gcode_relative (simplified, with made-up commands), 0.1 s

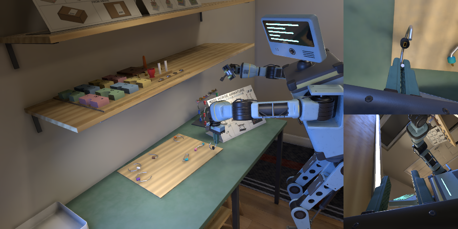R 523 -361 388, 2 99 11, -53 10 -84, 36. L 560 39 74, 0 0 -100, 82 -57 0, 4. Base. Camera 315 1460 916, 31 -86 -40, -95 -29 -12

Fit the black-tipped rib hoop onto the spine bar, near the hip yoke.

T2 G91 G1 X-0.2 Y-4.3 Z10.9 A1.2 B-2.2 C-2.8 S0.0
